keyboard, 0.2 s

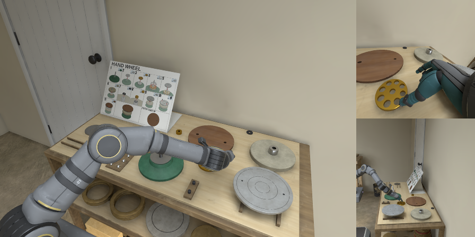R 171 621 653, -21 82 54, 93 0 36, 50, tips 13 -3 104, 12 82 105, 5 36 62. Base. Camera 701, 1 55 84, 100 -2 0

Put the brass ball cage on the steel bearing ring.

> a10 w12 e1
